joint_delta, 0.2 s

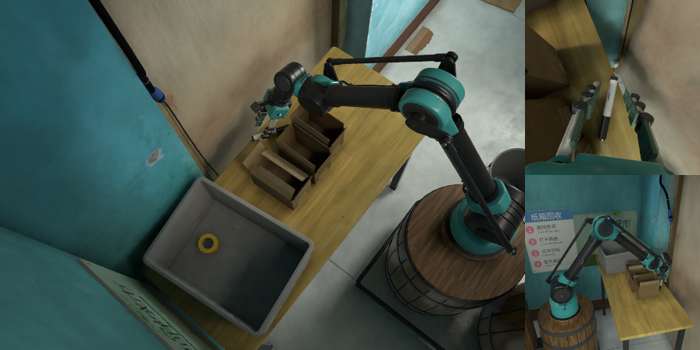R joints -4 38 132 25 77 124, 926 112 53, 20 43 -88, 84 -54 -7, 46. Camera 345 534 1537, 30 -19 -93, -76 -64 -11

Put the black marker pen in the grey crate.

R497516516499498504500
